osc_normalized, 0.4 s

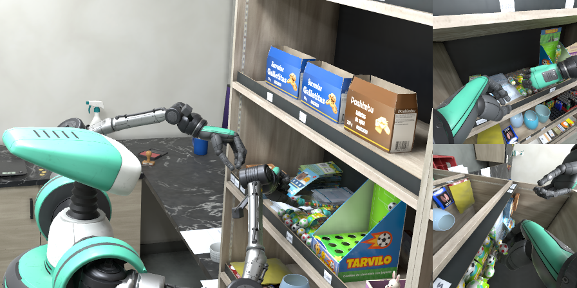R 581 50 65, 84 0 -54, -1 100 -1, 11, tips 15 28 124, 15 64 125, 7 44 73, -10 40 64, -22 39 58. L 472 197 124, 20 -56 -81, -95 10 -30, 5, tips 15 -37 125, 21 -57 125, 4 -57 125, -13 -57 122, -28 -60 109. Base. Camera -201 -1465 745, 33 89 -30, 94 -33 5

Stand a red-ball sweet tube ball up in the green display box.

[0.128, 0.005, 0.325, 0.001, -0.394, 0.001, 0.83, 0.000, 0.000, 0.000, 0.000, 0.000, 0.000, 0.000, 0.000, 0.000, 0.000, 0.000, 0.000, 0.000, 0.000, 0.000, 0.000, 0.000, 0.000, 0.000, 0.000, 0.000, 0.89, 0.000, 0.000, 0.000, 0.000, 0.000, 0.000, 0.000, 0.000, 0.000, 0.000, 0.000, 0.000, 0.000, 0.000, 0.000, 0.000, 0.000, 0.000]
